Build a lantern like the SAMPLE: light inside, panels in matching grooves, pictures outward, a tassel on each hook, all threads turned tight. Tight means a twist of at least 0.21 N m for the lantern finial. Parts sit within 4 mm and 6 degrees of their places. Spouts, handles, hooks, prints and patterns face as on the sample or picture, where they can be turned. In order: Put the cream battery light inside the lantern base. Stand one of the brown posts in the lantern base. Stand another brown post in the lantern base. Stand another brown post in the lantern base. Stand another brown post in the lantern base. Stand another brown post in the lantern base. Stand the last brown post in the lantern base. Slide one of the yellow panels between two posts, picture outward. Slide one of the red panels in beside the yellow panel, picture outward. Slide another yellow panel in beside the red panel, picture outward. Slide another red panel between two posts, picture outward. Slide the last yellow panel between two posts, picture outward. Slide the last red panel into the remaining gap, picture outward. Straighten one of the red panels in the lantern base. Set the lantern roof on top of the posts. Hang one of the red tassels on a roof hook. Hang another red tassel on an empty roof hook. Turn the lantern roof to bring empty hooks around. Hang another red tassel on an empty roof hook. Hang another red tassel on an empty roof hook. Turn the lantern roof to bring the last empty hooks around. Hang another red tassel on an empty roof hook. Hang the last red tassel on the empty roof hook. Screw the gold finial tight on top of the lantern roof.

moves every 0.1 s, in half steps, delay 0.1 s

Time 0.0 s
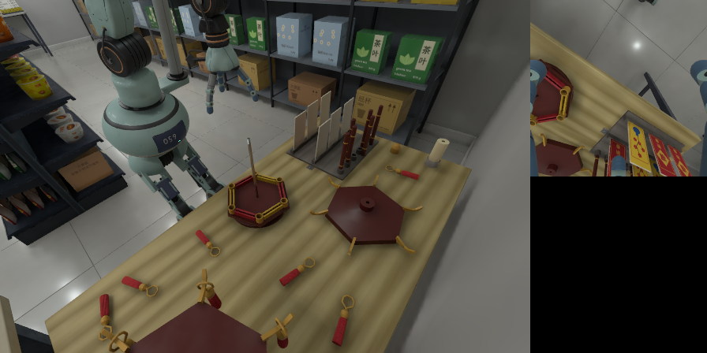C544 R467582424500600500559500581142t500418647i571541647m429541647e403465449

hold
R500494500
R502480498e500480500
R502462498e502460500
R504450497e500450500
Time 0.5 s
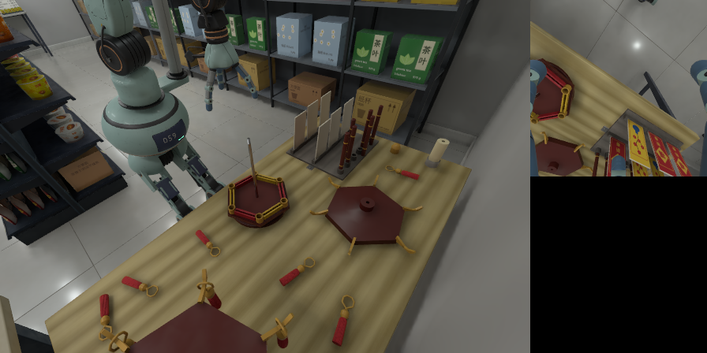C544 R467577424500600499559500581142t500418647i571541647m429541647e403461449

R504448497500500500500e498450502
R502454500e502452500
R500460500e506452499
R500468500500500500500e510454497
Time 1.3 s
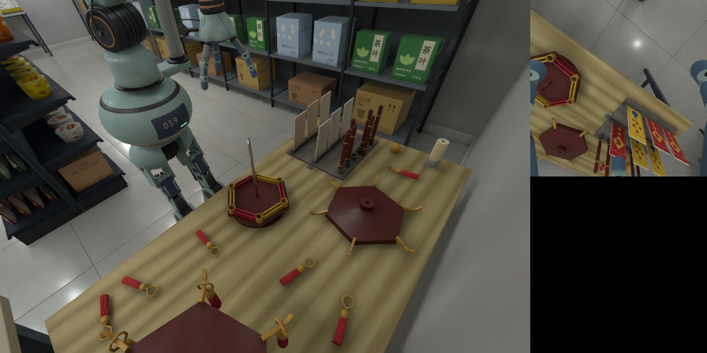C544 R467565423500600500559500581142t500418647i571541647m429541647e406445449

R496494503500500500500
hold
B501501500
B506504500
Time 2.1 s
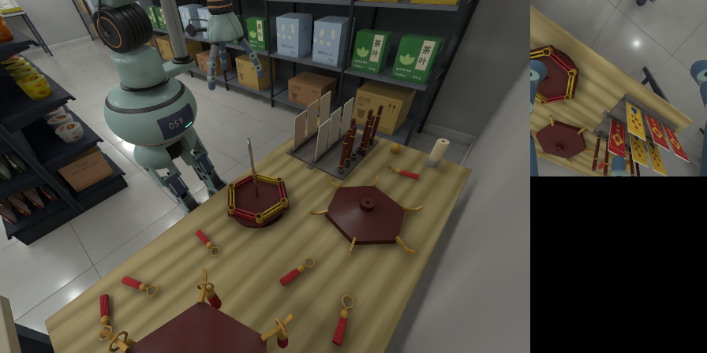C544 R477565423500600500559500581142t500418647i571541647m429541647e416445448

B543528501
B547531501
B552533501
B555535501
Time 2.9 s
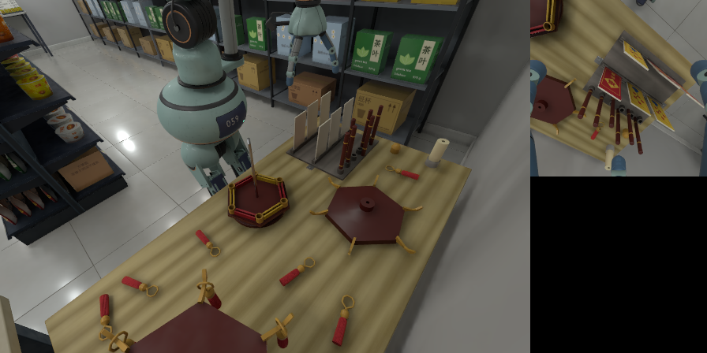C544 R531565421500600500558501581142t500418647i571541647m429541647e469445445

B547530501
B542527500
B535524500
B529519501
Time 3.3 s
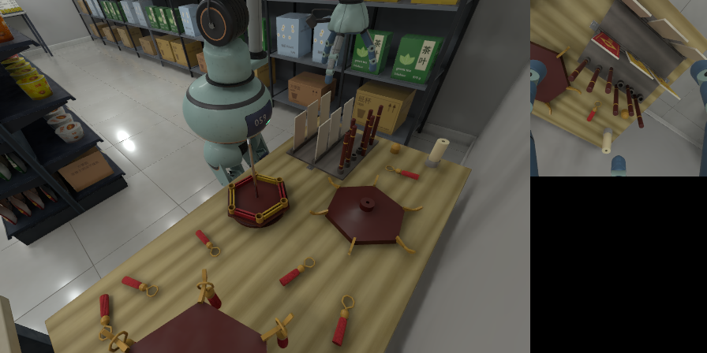C544 R553565420500600500558501581142t500418647i571541647m429541647e492445444

B521513501
B513508500
hold
hold
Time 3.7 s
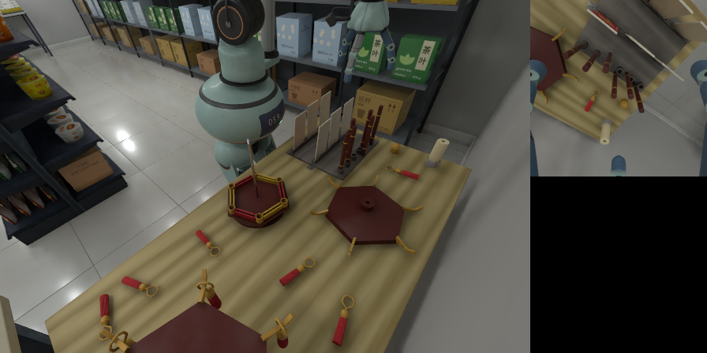C544 R561565419499600500558501581142t500418647i571541647m429541647e499445444

hold
hold
hold
hold
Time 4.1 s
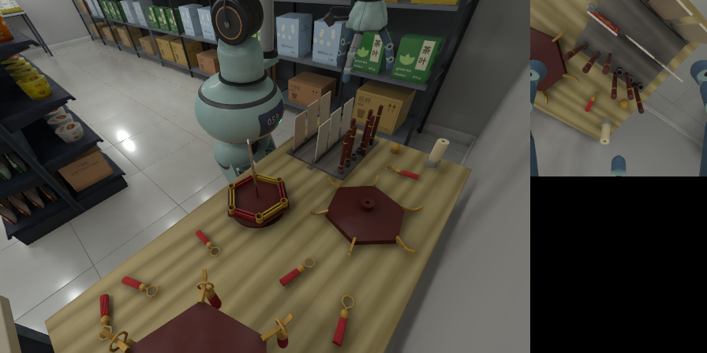C544 R560565419500600500558500581142t500418647i571541647m429541647e499445444

hold
R502502500t500501500i499500500m501500500
R519512495t500512500i490494500m510494500
R539526490
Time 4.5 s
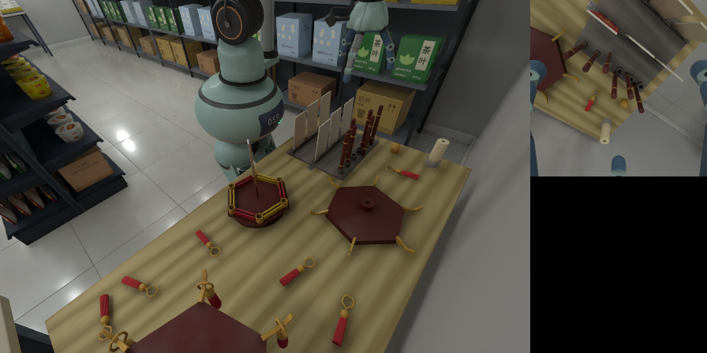C544 R562566419500600500558500581142t500421647i568539647m432539647e501446443

R558540485t500511499i491495499m509495499
R574548481t500507499i491495499m509495499
R580552478t500506500i490495500m510495500
R582554478t500505500i490494500m510494500
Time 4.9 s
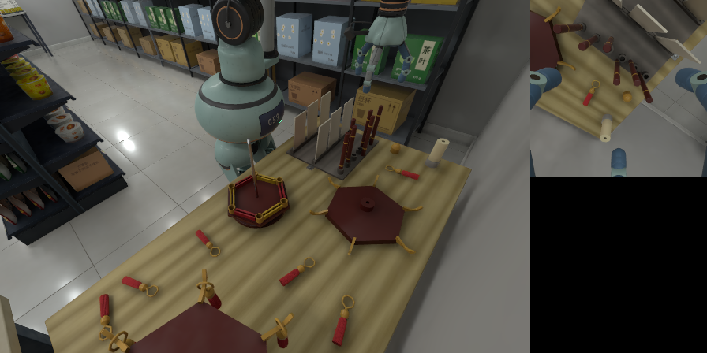C544 R577575415499600500558501581113t500434646i555532646m445532646e518453437

R584554480t500506500i489494500m511494500
R582552480t500507500i490494500m510494500
R582554478t500508500i490494500m510494500
R582554478t500508500i490494500m510494500
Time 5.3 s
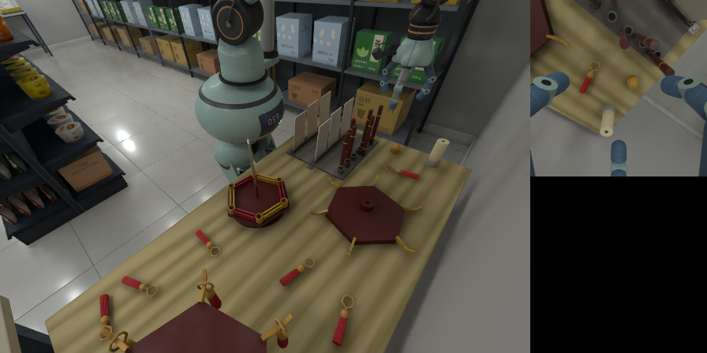C544 R595587410499600500558501581090t500442647i543525647m457525647e536465431

R582552480t500508500i490494500m510494500
R582552480t500509500i490494500m510494500
R582554480t500509500i491495500m509495500
R582554480t500512500i496497500m504497500
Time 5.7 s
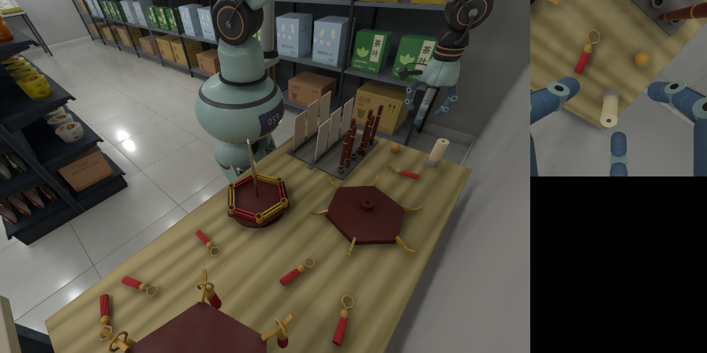C544 R613599406499600500558501581065t500453647i532519647m468519647e550481427

R580550480t500512500i496498500m504498500
R572546481t500508500i499500500m501500500
R549540487t500507498i487493496m513493496
R529532492t500504500i499499500m501499500
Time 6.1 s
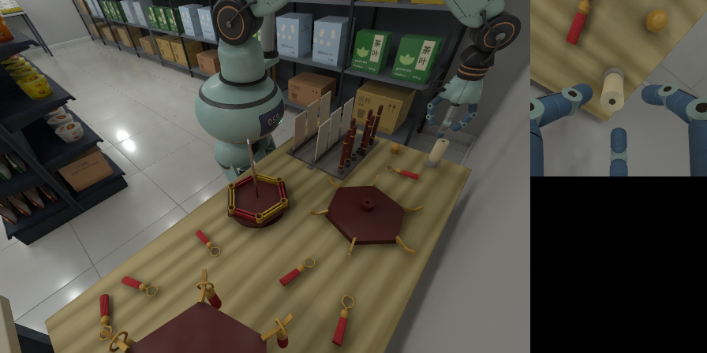C544 R628610402499600500558501581051t500464646i528516646m472516646e560498425

R512516496t500509498i490494497m510494497
Rt500501501i505503502m495503502
R500500500
hold
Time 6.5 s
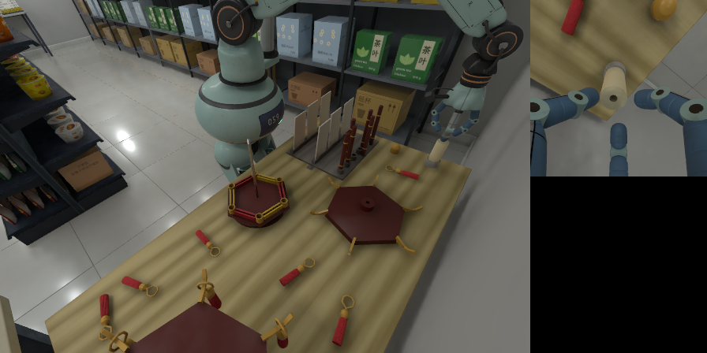C544 R629612402500600500558501581044t500468646i525515646m475515646e561501425

R500502498
R501512494
R501524490502500500500
R501534492
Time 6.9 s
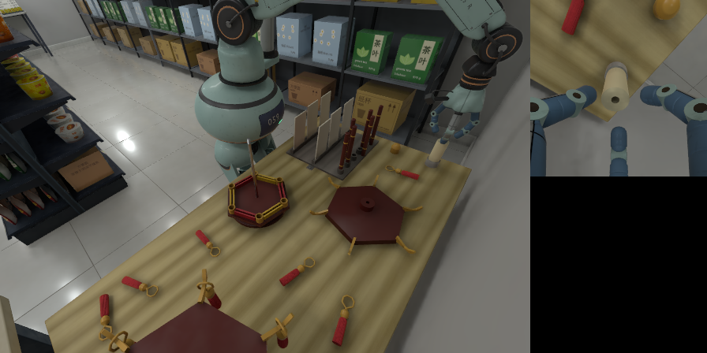C544 R629615400500600500558500581049t500467646i528516647m472516647e561503424

R499536496
R500534500
R500528500
R500516500
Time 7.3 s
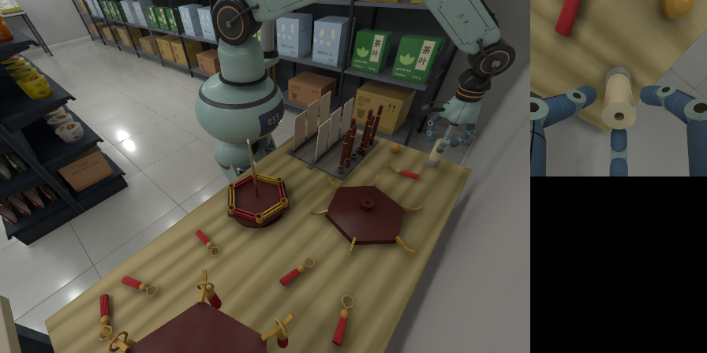C544 R629622400500600500558500581049t500467646i528517647m472517647e563508423

hold
hold
Rt500505500i495497500m505497500
hold
Rt500505500
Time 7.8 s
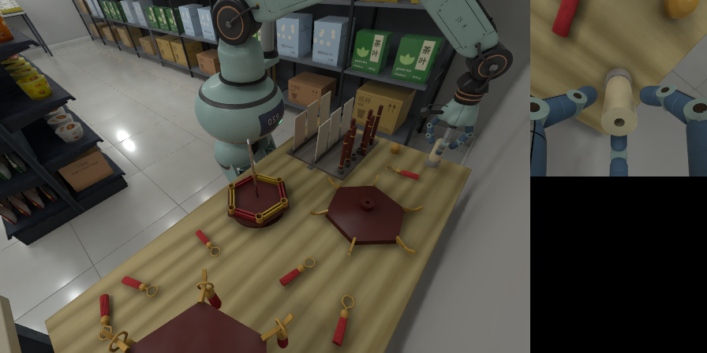C544 R629622400500600500558500581043t500471646i525515647m475515647e563508423

Rt500505500i495497500m505497500
Rt500505500i495497500m505497500
Rt500505500i495497500m505497500
Rt500505500i495497500m505497500
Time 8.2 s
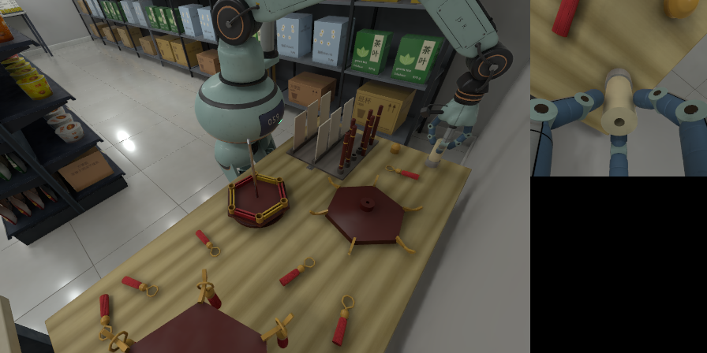C544 R629622400500600500558500581031t500476646i520512647m480512647e563508423

Rt500505500i495497500m505497500
Rt500501500i498498499m502499499
Rt500504498i494496497m506496497
Rt500507496i490494494m510494494
Rt500509496i488493494m512493494
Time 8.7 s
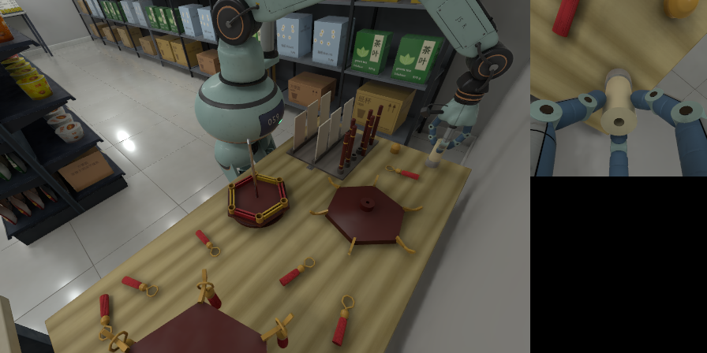C544 R629622400500600500558500581027t500478647i519511647m482511647e563508423

R500496500
R496476499i489494495m511494495
R487454496
R462446489500502500500
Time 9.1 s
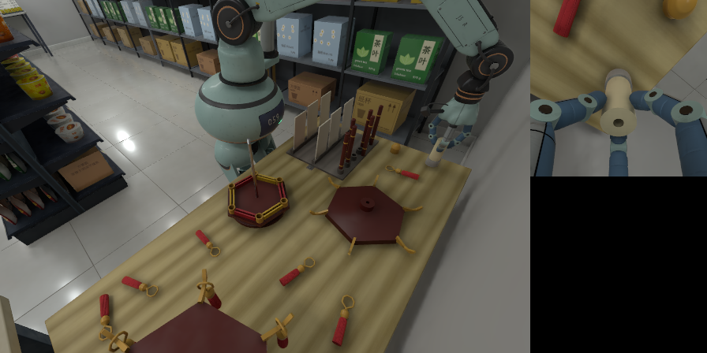C544 R629619400500600500558500581026t500478646i518510647m482510646e561504423

R435450483500504500500
R414456478500506500500
R405458476500506500500
R403458474500506502500
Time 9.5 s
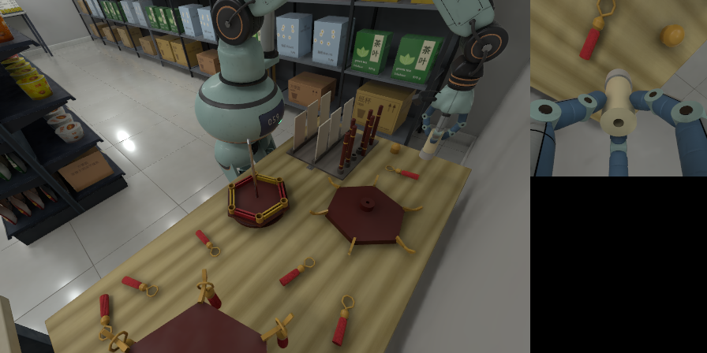C544 R613608396501600500561499579026t500478646i518510647m482510646e551486421

R403460474500504502500
R401460472500504502500
R401460472500506502500
R401458474500506502500
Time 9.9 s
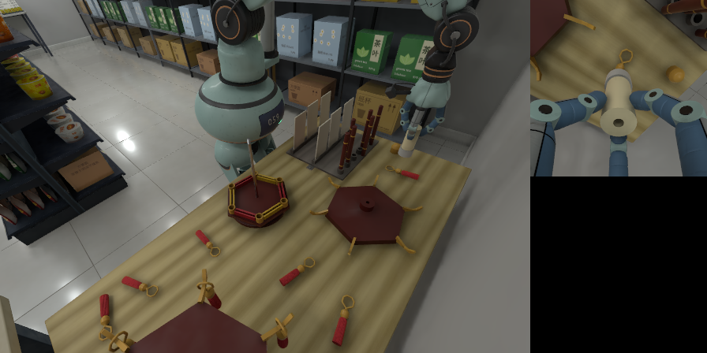C544 R592600390501600500564499577026t500478646i518510647m482510646e538472419

R401458474500506502500
R403460474500506502500
R405460472500506502500
R403458472500506502500
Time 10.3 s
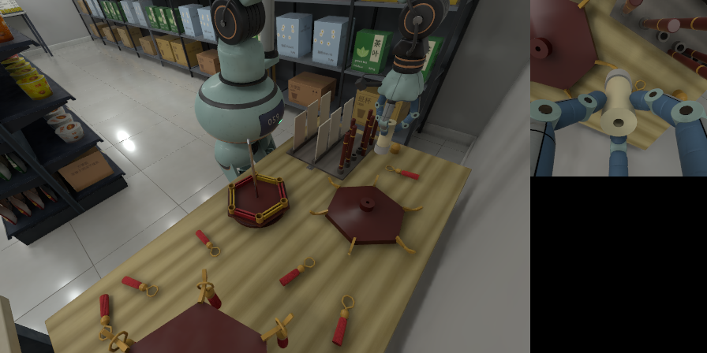C544 R570591384501600500567499574026t500478646i518510647m482510646e523461419

R401458474500506502500
R403460474
R401458472498504502500
R401458472498506500500
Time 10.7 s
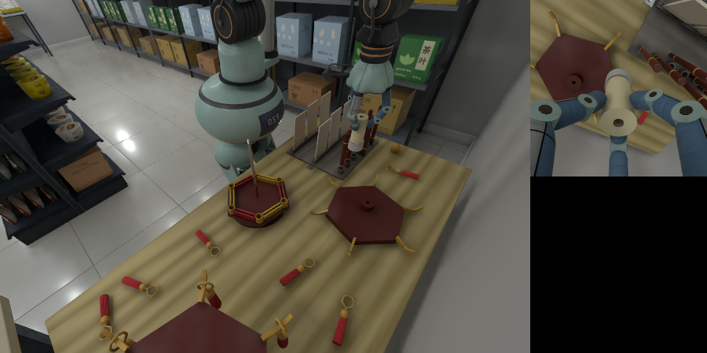C544 R549582379501600500570499572026t500478646i518510647m482510646e508453423

R403460472500506500500
R405460474500506502500
R403458472500506502500
R401458472500506502500
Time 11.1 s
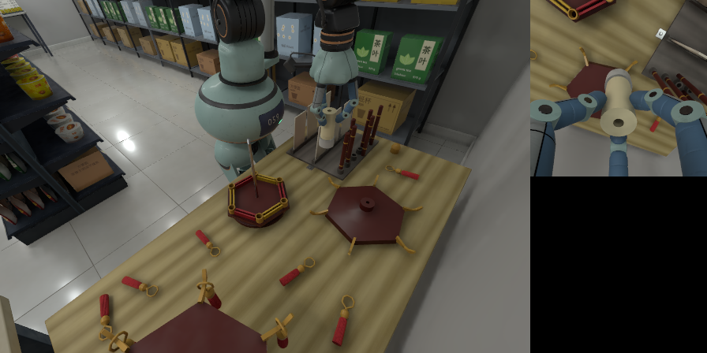C544 R527573373502600500573499568026t500478646i518510647m482510646e496448428

R401458472500506502500
R403458472
R405460472498504502500
R409462473498506502500
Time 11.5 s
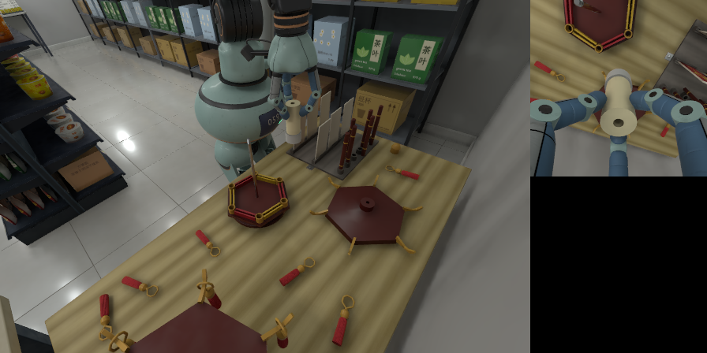C544 R505564367502600500576499566026t500478646i518510647m482510646e489445433

R417464474500506502500
R441478480
R464492487
R485498494
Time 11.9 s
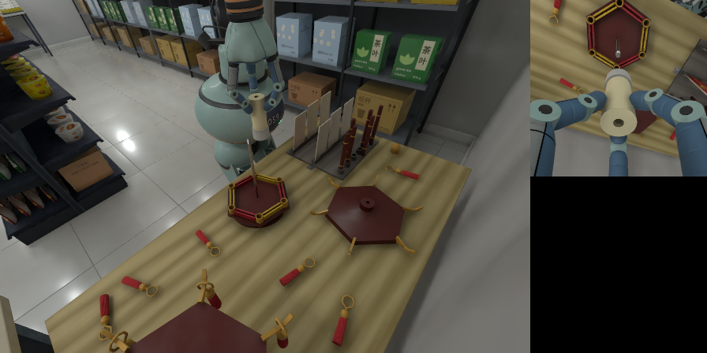C544 R490558363502600500578499563026t500478646i518510647m482510646e486445434

hold
hold
R487506510500502502500
R477510520501502504500t500507497i490496496m509495496
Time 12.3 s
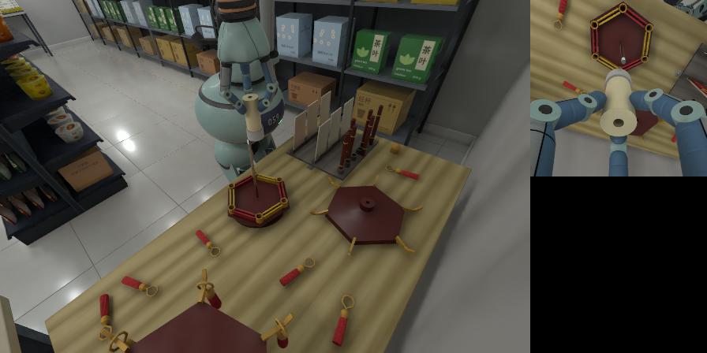C544 R489558363501600500578500563026t500478646i518510647m482510646e486445434

R477512520i491496496m508495496
R484514514t500506498
R491518505i492496497m508496497
R496526501i493496497m508496497
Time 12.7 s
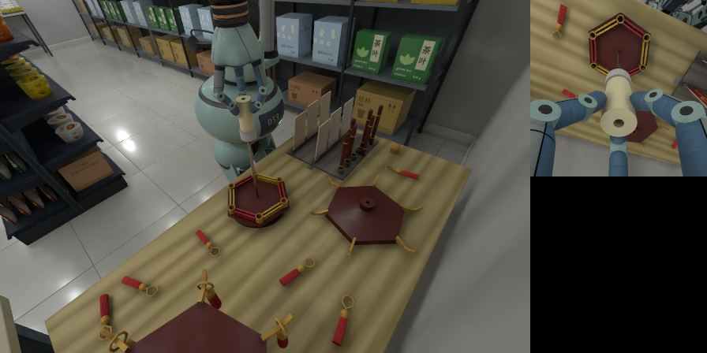C544 R484561367499600500578500562026t500478646i518511647m482510647e485445435

R500540500
R500554500
R500566500
R498572500502500498500
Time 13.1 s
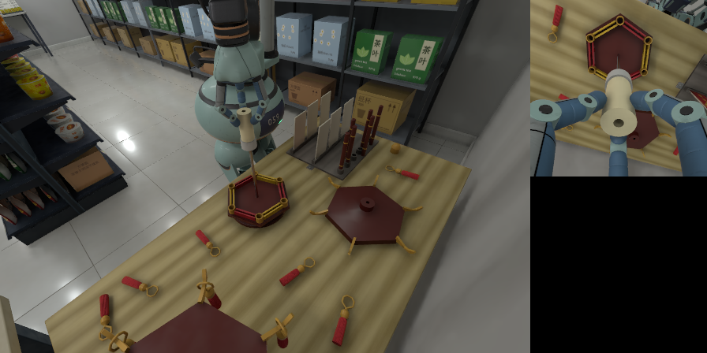C544 R484571367499600500578500562026t500478646i518511647m482510647e485447426

R496572499507500491500t500505498m507496497
R493570497515500482500
R493564495522500470500
R491558491527500464500
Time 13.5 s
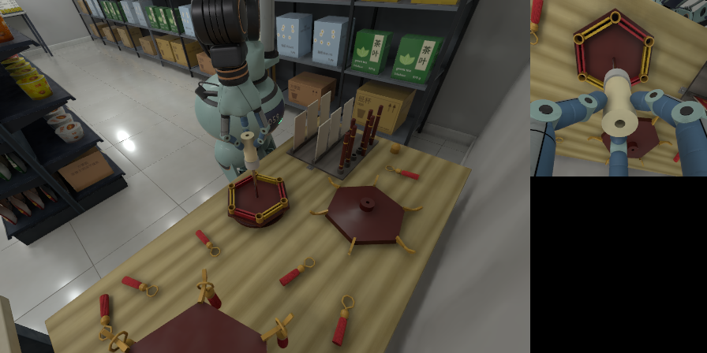C544 R484587367509599509577487562027t500479646i518511647m481511647e482455408

R491556491529500461500
R493560493527500464500
R495568495517500475500t500501501i492493496
R495572497508500489500
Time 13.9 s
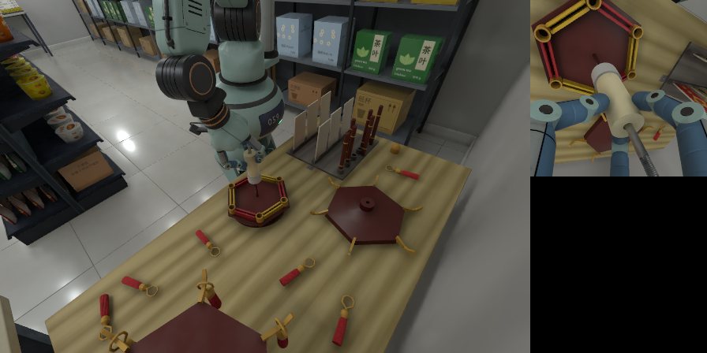C544 R483600366534590528570456556027t500482644i518513648m481513648e473470388

R498564498503500495500
R498552498
R498538500
R498526500t500498501i491493495m509493495
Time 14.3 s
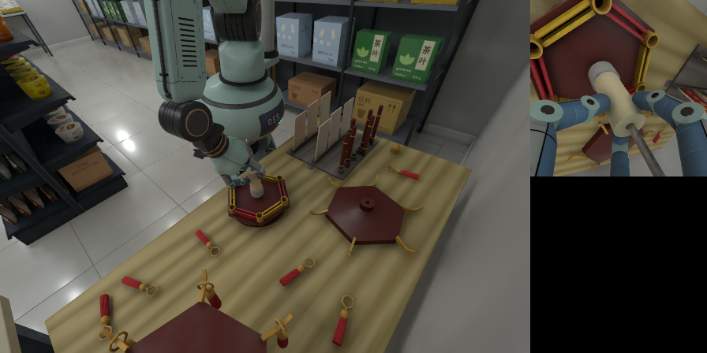C544 R482613366536588530569453555027t500482645i519513648m481513648e471479380

R500512498
hold
hold
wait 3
Ri492493496m509493495
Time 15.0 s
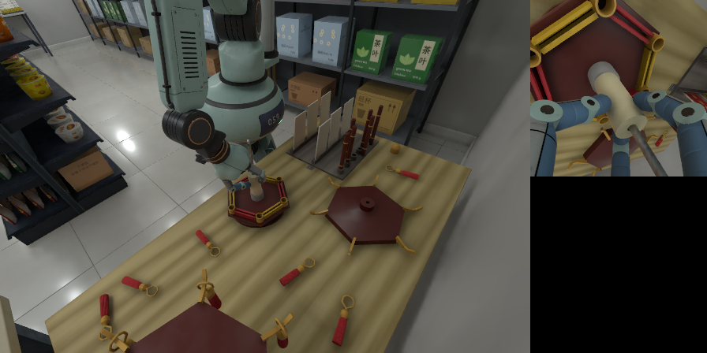C544 R482615366536588530569453556027t500483643i519515648m481515648e471480380

Rt500499501i496497498m504497498
Rt500499500i501500500m499500500
Rt500497500i502501500m498501500
Rt500494501i504501500m496501500
Rt500484503i511504499m489504499
Rt500486503i510503499m491502499
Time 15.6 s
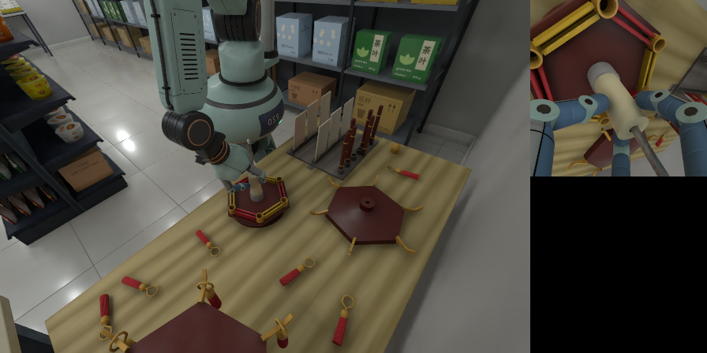C544 R482615366537588530568453555034t500480644i521516648m478516648e470480379

Ri507501499m494501499
Rt500496501
hold
Rt500499500i500499500m500499500
R495488497t500499500
